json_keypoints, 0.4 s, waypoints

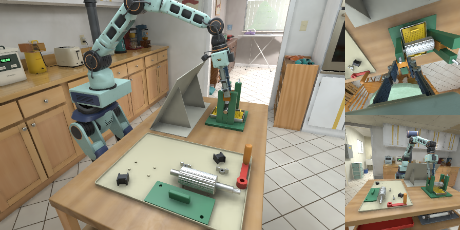R 696 75 177, 26 0 -97, 0 100 0, 32. Base. Camera 824 -807 487, -38 81 -44, 91 41 -3
{"arm": {"points": [665.2, 75.5, 293.2, 696.0, 48.9, 177.4, 696.3, 101.1, 177.2]}, "base": [0.0, 0.0, 0.000]}

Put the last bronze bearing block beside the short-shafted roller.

{"arm": {"points": [665.9, 75.6, 253.4, 696.1, 53.3, 137.4, 696.2, 96.8, 137.2]}, "base": [-0.2, -0.4, 0.000]}
